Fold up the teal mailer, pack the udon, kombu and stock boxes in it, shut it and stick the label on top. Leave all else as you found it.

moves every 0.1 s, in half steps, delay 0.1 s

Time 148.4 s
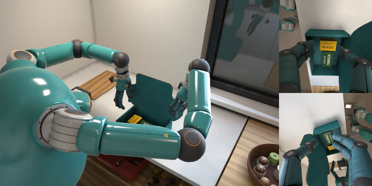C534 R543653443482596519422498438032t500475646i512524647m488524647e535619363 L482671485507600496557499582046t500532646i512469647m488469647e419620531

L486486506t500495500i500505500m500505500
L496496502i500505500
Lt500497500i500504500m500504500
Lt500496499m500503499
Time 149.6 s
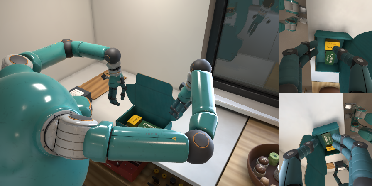C534 R544653442481596518426498433032t500475646i512524647m488524647e540619362 L476667480509599495552500586032t500525645i512476646m488476647e410618525

B488466531
B487464533
B487464533
B487464532
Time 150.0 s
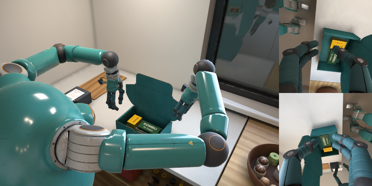C534 R546653439479596516433498426032t500475646i512524647m488524647e549619359 L475667471510599496543500590032t500525645i512476646m488476647e404618510

B488466531
B489469529
B490473525
B492477521
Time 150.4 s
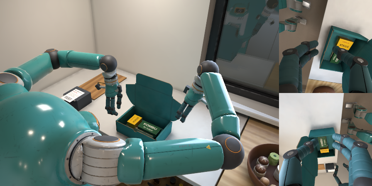C534 R548653437478596514440498420032t500475646i512524647m488524647e559619358 L474667462510599497535500594032t500525645i512476646m488476647e400618494

B493481517
B495487512
B497493507
hold
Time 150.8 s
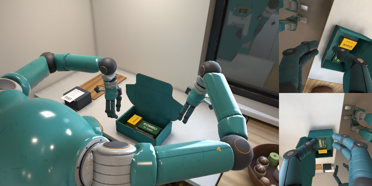C534 R549653435477596513443498418032t500475646i512524647m488524647e564619357 L474667458510599497530500595032t500525645i512476646m488476647e399618485

L498500502
hold
hold
hold
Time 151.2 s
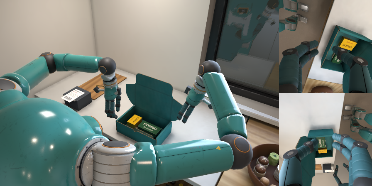C534 R549653436477596513444498417032t500475646i512524647m488524647e565619357 L474667458510599497530500595032t500525645i512476646m488476647e399618485

R496496518 L500492518500504498500
R490492540502500498500 L500484540498506496500
R487490570 L501474570496512494500
R489490590502502498500 L503466592496516494500
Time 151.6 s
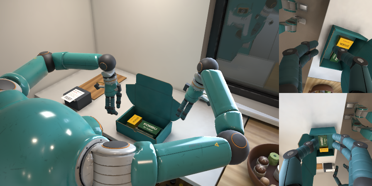C534 R548652440477596514444498417032t500475646i512524647m488524647e564619361 L474665462511599496532500595032t500525645i512476646m488476647e397617485

R501494598502502498500 L505456608496520492500
R515500592 L505454612496520490500
R519506568502500498500 L509458612496520490500
R515506544 L517466606496520492500
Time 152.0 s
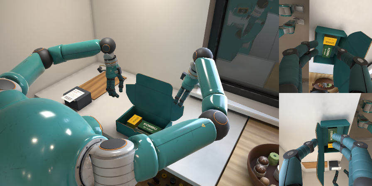C534 R549651462478597514443499418032t500475646i512524647m488524647e556616380 L475655487517598490546500589032t500525645i512476646m488476647e393613486

R510502520 L531480594498516494500
L543492578500512494500
R502500500 L541502556500508496500
L530506534500506498500
